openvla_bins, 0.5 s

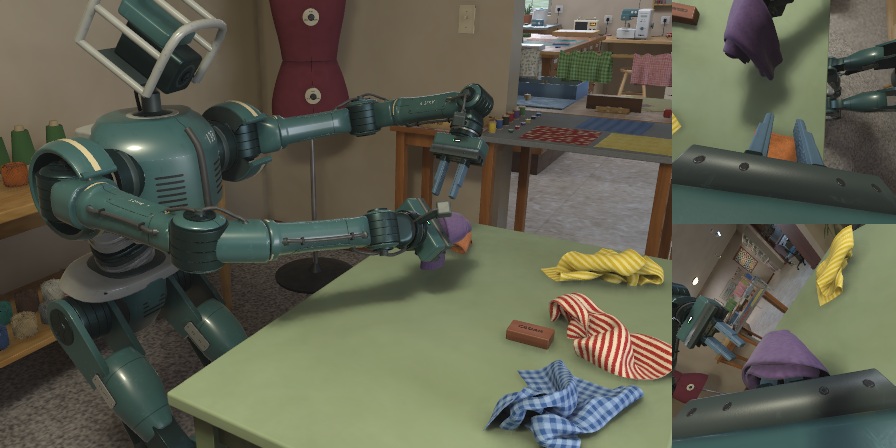R 226 10 1229, 73 0 69, 43 79 -45, 4. L 231 -70 1367, -34 93 -12, -79 -21 57, 29. Base. Camera 1362, -2 -94 -35

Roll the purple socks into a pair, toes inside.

127 138 136 139 120 146 1 128 128 128 128 128 128 67 128 128 128
